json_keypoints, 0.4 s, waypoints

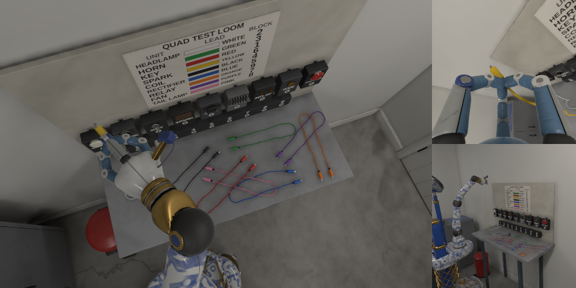R 510 -31 678, 88 43 -22, -19 -10 -98, 0, tips 0 -7 131, 7 3 133, -9 2 134. Base. Camera 261 -171 1225, 30 -10 -95, -32 -95 0
{"arm": {"points": [404.9, -82.6, 704.7, 511.8, -29.9, 688.3, 507.9, -31.8, 668.7], "thumb": [0.0, -7.5, 130.6], "index": [6.6, 3.3, 133.4], "middle": [-9.1, 1.8, 133.6]}, "base": [0.0, 0.0, 0.000]}

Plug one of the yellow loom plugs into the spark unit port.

{"arm": {"points": [405.0, -83.0, 705.0, 513.1, -29.1, 694.8, 506.4, -32.4, 662.0], "thumb": [0.0, 6.4, 119.1], "index": [-16.3, -9.8, 108.4], "middle": [15.2, -8.7, 109.1]}}
